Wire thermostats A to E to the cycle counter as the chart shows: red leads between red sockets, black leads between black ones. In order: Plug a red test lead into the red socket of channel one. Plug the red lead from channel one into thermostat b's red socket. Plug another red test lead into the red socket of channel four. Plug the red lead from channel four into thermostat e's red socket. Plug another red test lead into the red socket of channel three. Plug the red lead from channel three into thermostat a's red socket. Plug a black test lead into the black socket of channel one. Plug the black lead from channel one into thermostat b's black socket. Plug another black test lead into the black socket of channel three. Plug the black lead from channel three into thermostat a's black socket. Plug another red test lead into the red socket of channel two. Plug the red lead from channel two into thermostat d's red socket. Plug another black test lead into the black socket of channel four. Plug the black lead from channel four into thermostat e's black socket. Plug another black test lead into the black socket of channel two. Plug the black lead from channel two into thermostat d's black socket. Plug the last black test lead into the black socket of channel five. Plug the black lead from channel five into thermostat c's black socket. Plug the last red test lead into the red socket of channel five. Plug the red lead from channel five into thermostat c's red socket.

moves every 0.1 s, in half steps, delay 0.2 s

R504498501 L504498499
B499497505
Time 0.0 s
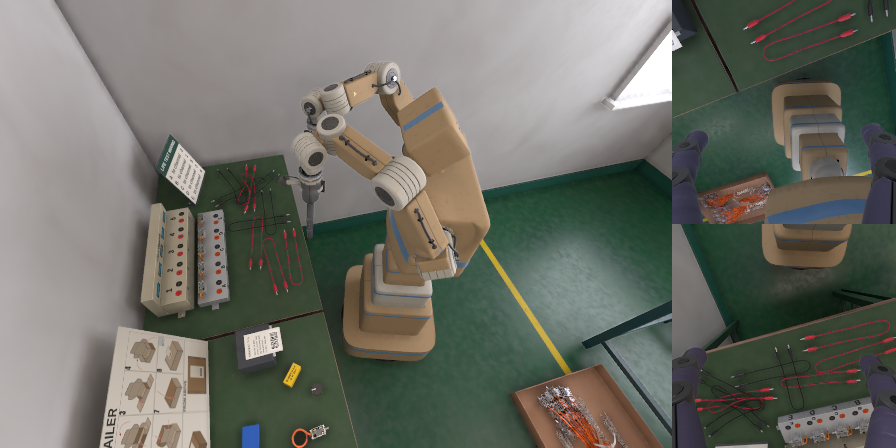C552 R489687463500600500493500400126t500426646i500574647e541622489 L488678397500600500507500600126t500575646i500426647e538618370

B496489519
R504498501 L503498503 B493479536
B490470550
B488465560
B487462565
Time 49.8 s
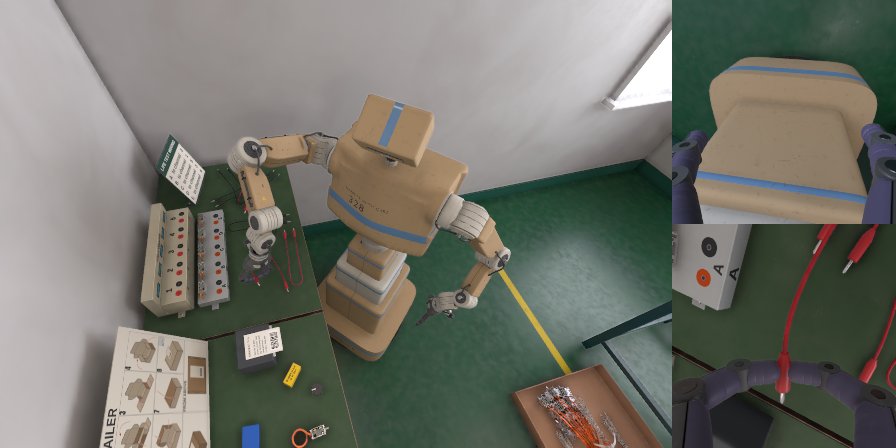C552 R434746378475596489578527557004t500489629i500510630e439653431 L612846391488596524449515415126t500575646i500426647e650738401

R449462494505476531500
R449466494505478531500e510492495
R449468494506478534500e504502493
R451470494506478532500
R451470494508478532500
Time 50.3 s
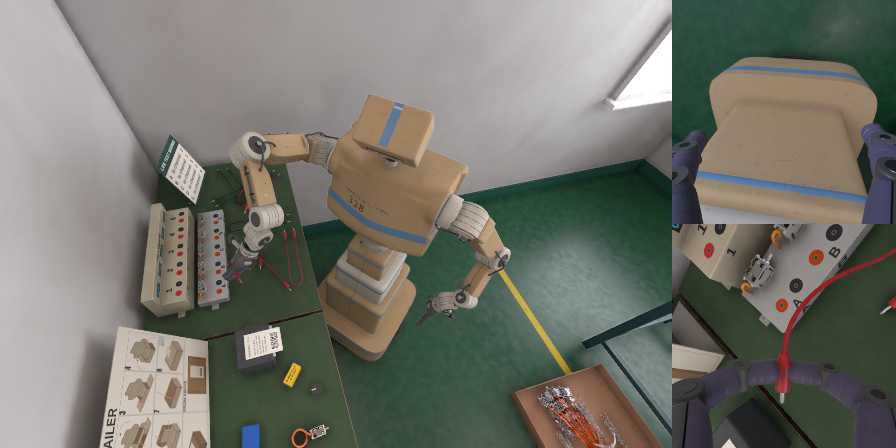C552 R420736376452586484553543573004t500489629i500510630e442648431 L612846391488596524449515415126t500575646i500426647e650738401

R452472493508480532500
R452474493510482533500
R453474495510482533500
R453476495512484533500e502514488
R451478494512484533500e498522487
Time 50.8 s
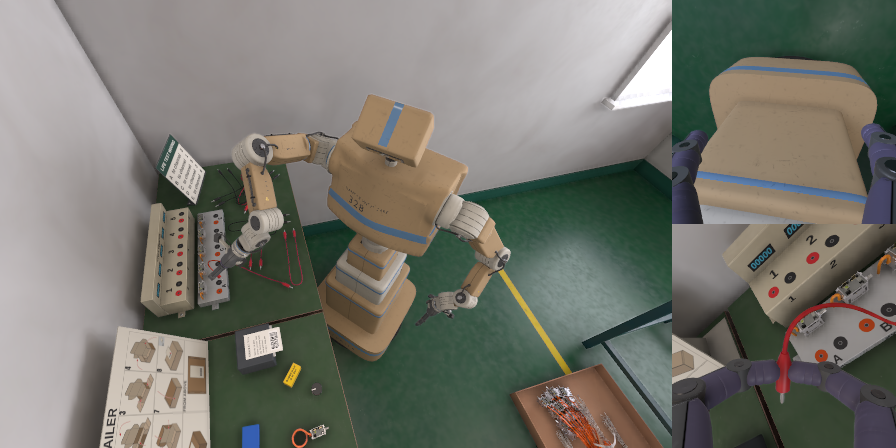C552 R406729373432570480524547585004t500489629i500510630e444648429 L612846391488596524449515415126t500575646i500426647e650738401

R451480494515486532500
R451480494514486534500e502522486
R454482493515486532500e496528488
R451484494515488532500e490534491
R451486494517490533500e486542491
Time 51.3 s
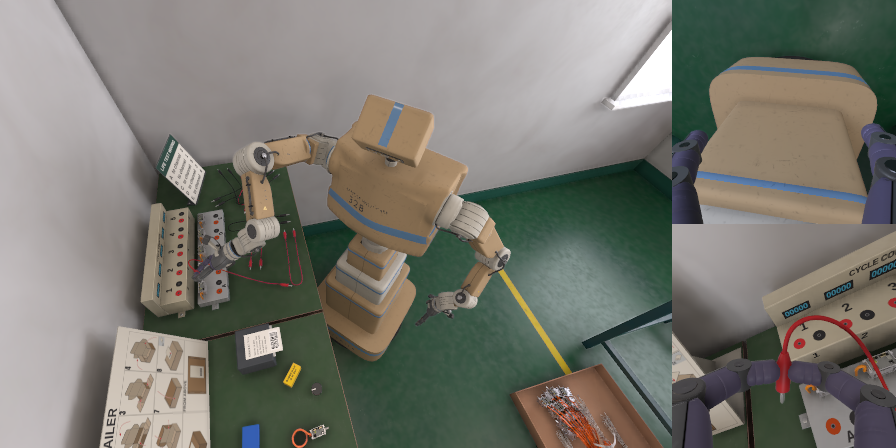C552 R392723371416549477497538592004t500489629i500510630e445652426 L612846391488596524449515415126t500575646i500426647e650738401

R451490494516490535500e484548492
R451494494516492535500e485552493
R451502494518492535500e485560493
R453514495518494533500e489566490
R457528496517496533500e495574490
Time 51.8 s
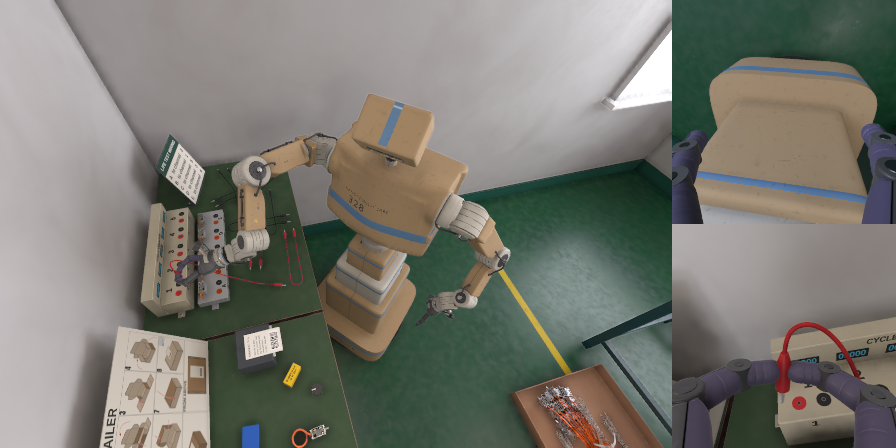C552 R378720368406526476480519596004t500489629i500510630e441663424 L612846391488596524449515415126t500575646i500426647e650738401

R472546497513496525500e498576493
R483562501511498518500e501580496
R493558502504498512500e500566500
R499542502501498504500e501544503
R501520503e499520504
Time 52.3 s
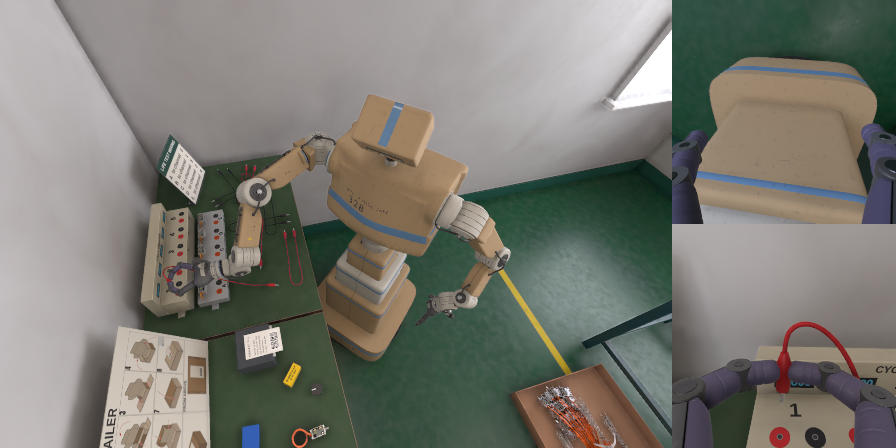C552 R369731367403507476476500597004t500489629i500510630e440682422 L612846391488596524449515415126t500575646i500426647e650738401

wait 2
R501498503
hold
R501498503
R501502503
R500512500499500502500e504520499
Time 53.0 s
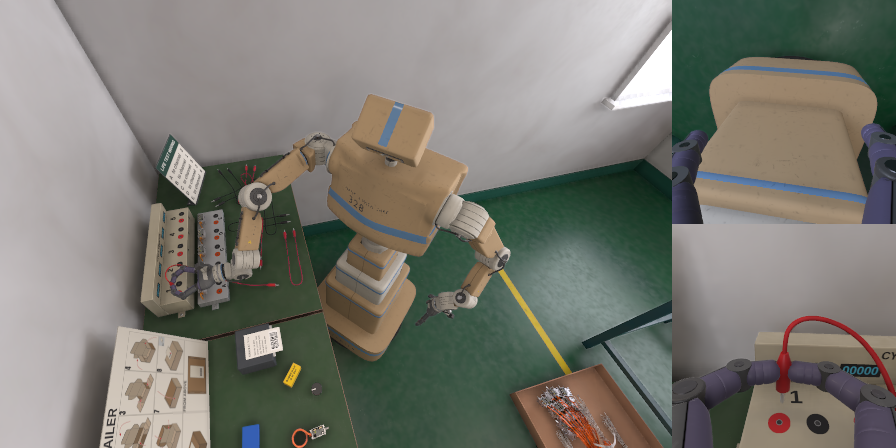C552 R369736367403506475475500597004t500489629i500510630e440688423 L612846391488596524449515415126t500575646i500426647e650738401

R500520500499500504500e506530500
R500520500e501524503
R500512500e501518504
R499506502
hold
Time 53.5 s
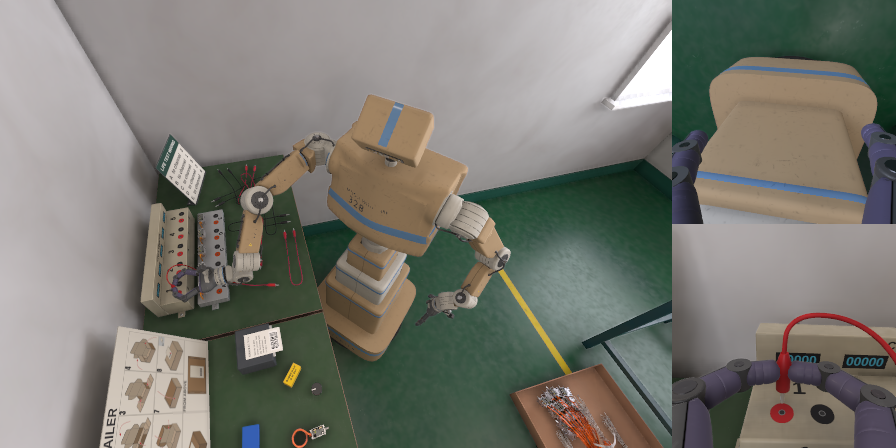C552 R369740366403504475475500597004t500489629i500510630e440692423 L612846391488596524449515415126t500575646i500426647e650738401

hold
hold
hold
R503500503501500504500
R504502506
R501504504e498512506
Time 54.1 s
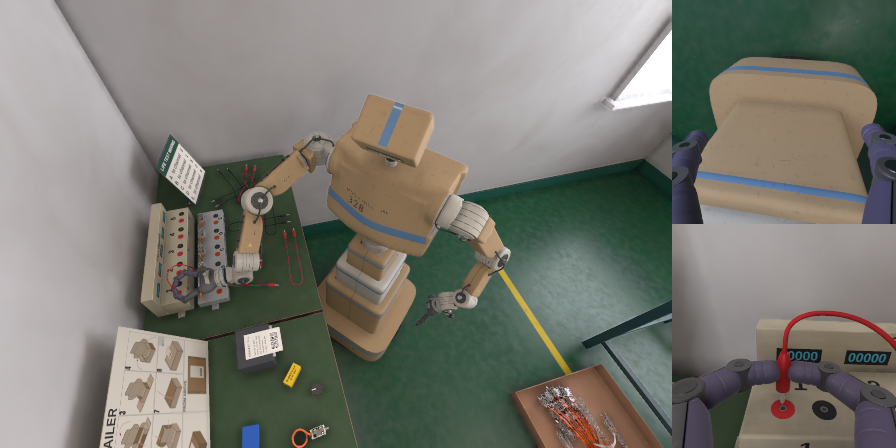C552 R369741366403504475475500597004t500489629i500510630e440693423 L612846391488596524449515415126t500575646i500426647e650738401

R497504503499500502500e499510504
R497506503e502510501
R497504501
R499504502
R501504503
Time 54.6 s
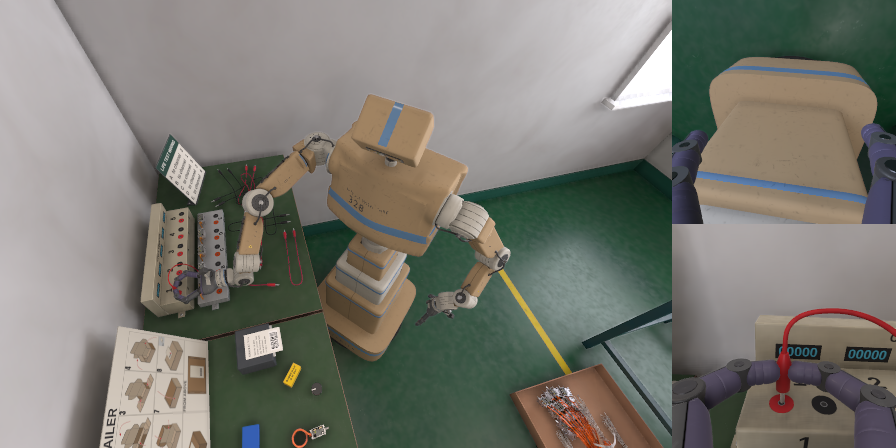C552 R369743366403501475475499597004t500489629i500510630e440696424 L612846391488596524449515415126t500575646i500426647e650738401

hold
hold
hold
hold
R501506503
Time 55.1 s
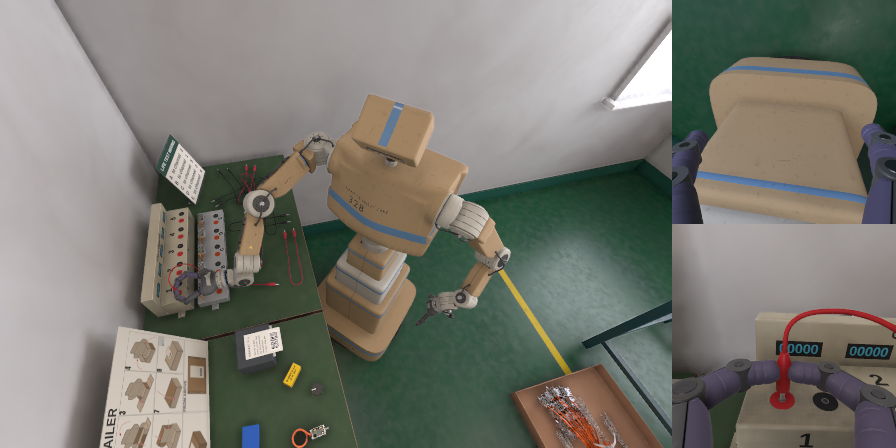C552 R369744366403501475475499597004t500489629i500510630e441697423 L612846391488596524449515415126t500575646i500426647e650738401

R503514503
R501516503
R499514502
R501516503
R499514504
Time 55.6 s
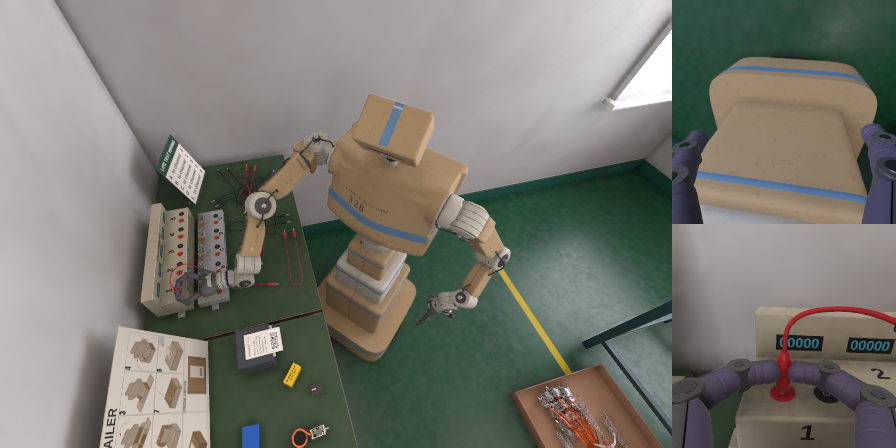C552 R369746366403501475475499597004t500489629i500510630e442699423 L612846391488596524449515415126t500575646i500426647e650738401

R499518504
R501520503
R499516502
hold
hold
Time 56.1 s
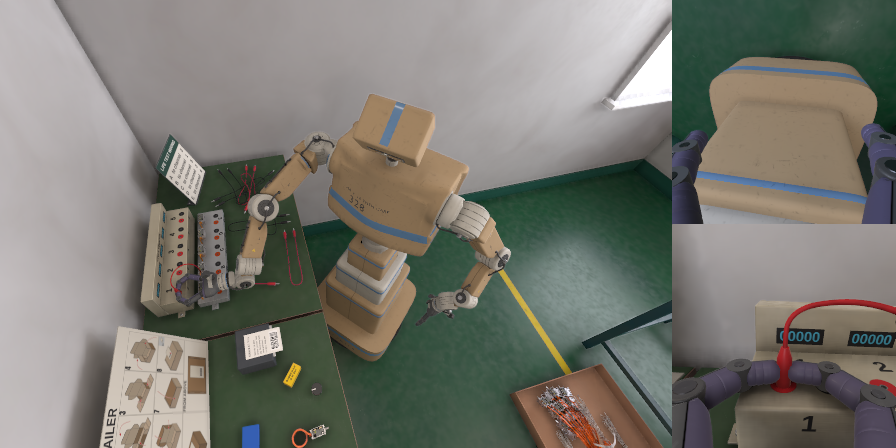C552 R369748366403501475475500597004t500490629i500510630e443701423 L612846391488596524449515415126t500575646i500426647e650738401

R501502504
R501494504
R499492502
hold
hold
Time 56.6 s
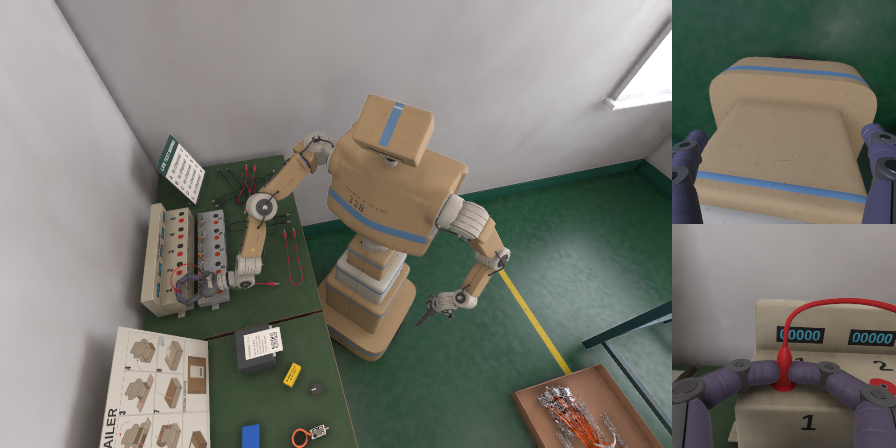C552 R369748366403502475475499597004t500490629i500510630e443700423 L612846391488596524449515415126t500575646i500426647e650738401

Rt500507496i500487493
Rt500500499i500499500
Rt500498500i500502500
Rt500496500i500504500
Rt500493501i500507500
Rt500492501i500508500
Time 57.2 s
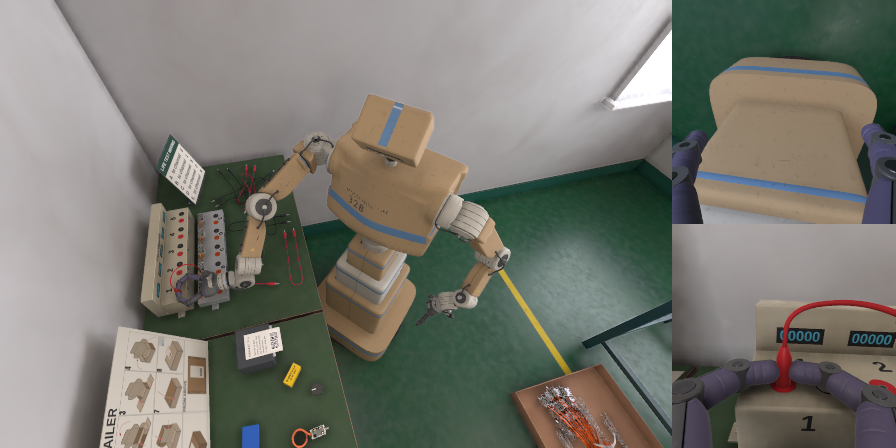C552 R369747366403501475475499597007t500488629i500511630e443700423 L612846391488596524449515415126t500575646i500426647e650738401

Rt500496501i500505500
hold
hold
hold
hold
hold
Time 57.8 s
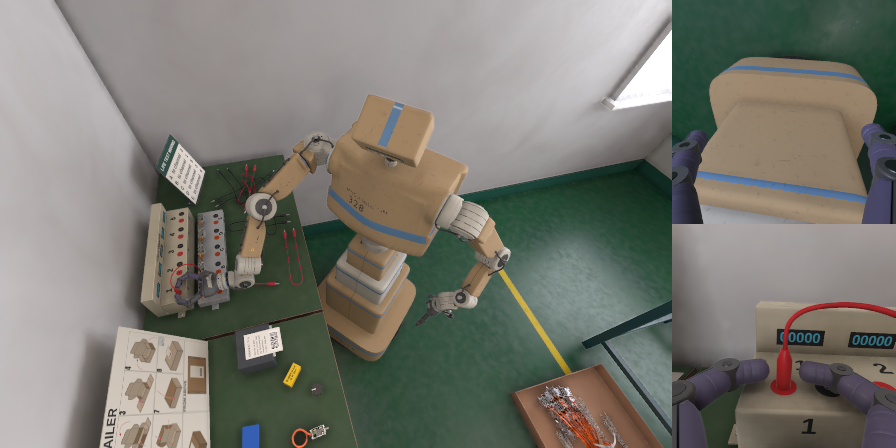C552 R369747366403501475475499597022t500481630i500519630e443700423 L612846391488596524449515415126t500575646i500426647e650738401

R512496508499500496500e487490508
R532490513501500490500e474474515
R546480515504500482500e468464521
R552474515507502473500
R548474514507502466500
R544476513508500465500
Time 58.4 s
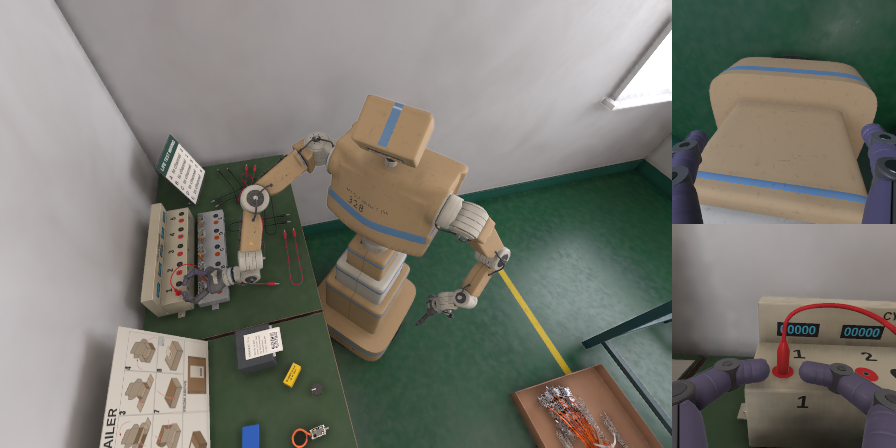C552 R378745369404515475475500597022t500481630i500519630e436693428 L612846391488596524449515415126t500575646i500426647e650738401

R540478513508500463500
R537482510508500463500e492460504
R537484510508502463500e501436490
R536486512508504465500e506432489
R537488514508504463500e503438499
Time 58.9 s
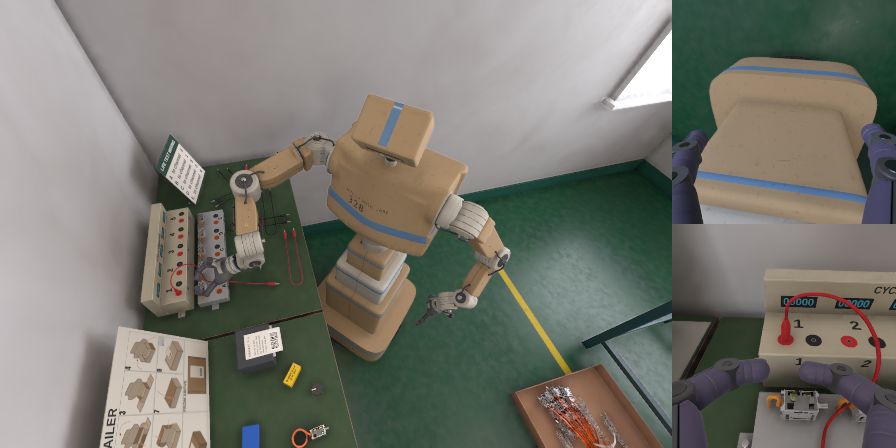C552 R388741371414544476474502596022t500481630i500519630e431686432 L612846391488596524449515415126t500575646i500426647e650738401

R537490514508504463500e501450504
R535490514508502463500e497460508
R538492513508502463500e499464510
R541496511508502463500e502466507
R542496512508504463500e502472507
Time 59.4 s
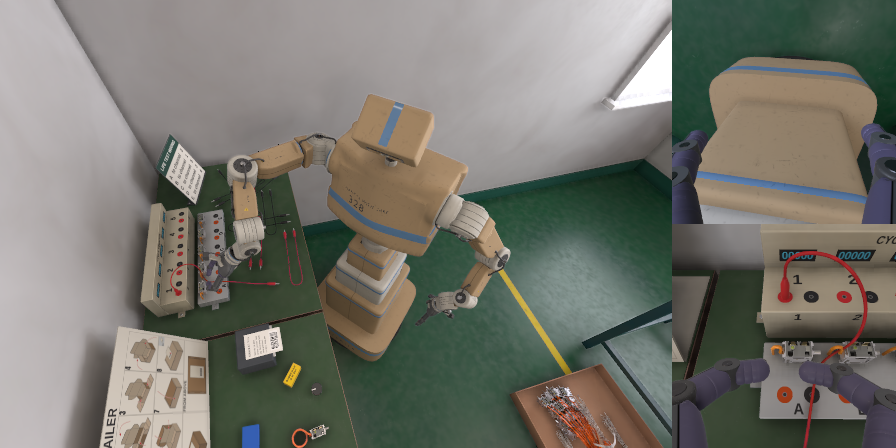C552 R398740374433572482477503597022t500481630i500519630e431671432 L612846391488596524449515415126t500575646i500426647e650738401

R546498513506504462500e503474505
R548502514506504462500e503478503
R552504515508504463500e506480500
R556506516508506463500e506482500
R562512516506506464500e507482498
